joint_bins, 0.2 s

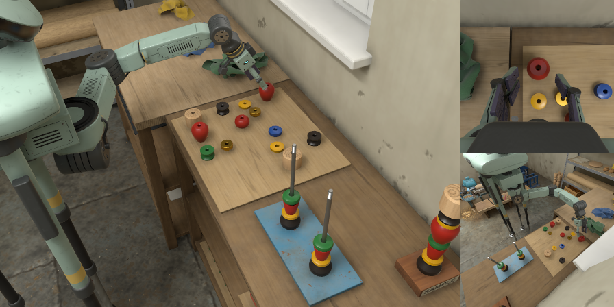R joints -71 88 79 91 99 72 165, 841 233 100, 49 -4 -87, -8 -100 0, 68. Torso joints 595. Base. Camera 217 -881 953, 30 67 -68, 89 -46 -6

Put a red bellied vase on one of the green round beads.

128 128 128 128 128 127 128 144 128 128 128 128
